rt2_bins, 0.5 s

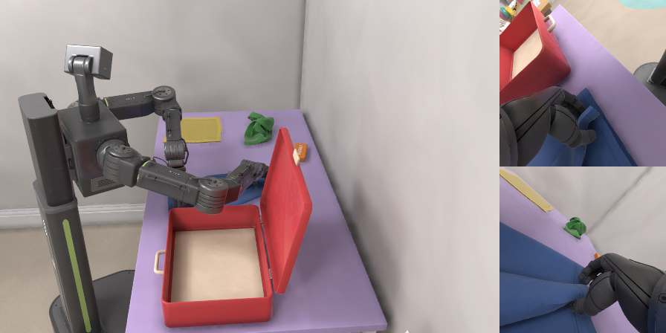R 610 -169 27, 25 23 -94, 70 63 34, 35, tips 12 16 105, 18 63 106, 3 63 105, -10 64 102, -23 65 92. L 271 -151 28, 10 33 -94, 29 90 34, 27, tips 13 -19 104, 18 -59 105, 4 -59 106, -11 -60 102, -23 -61 92. Base. Camera -305 -1621 1097, 45 74 -51, 86 -52 0

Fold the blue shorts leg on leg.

0 116 110 126 108 151 113 121 128 126 128 128 131 128 128 131 128 128 131 128 128 131 128 120 109 126 97 138 127 140 128 130 128 128 125 128 128 125 128 128 125 128 128 125 128 128 128 128
